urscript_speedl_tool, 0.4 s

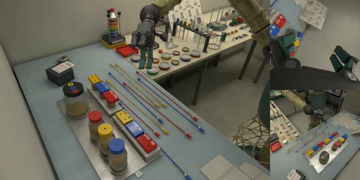R 27 371 646, -17 35 -92, -25 -92 -31, 112. Camera 737, 1 63 78, 100 -1 0

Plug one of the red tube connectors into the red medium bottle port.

speedl(in_tool([-0.301, -0.042, -0.063, -0.32, -0.83, 0.37]), a=5)
rq_move(0)
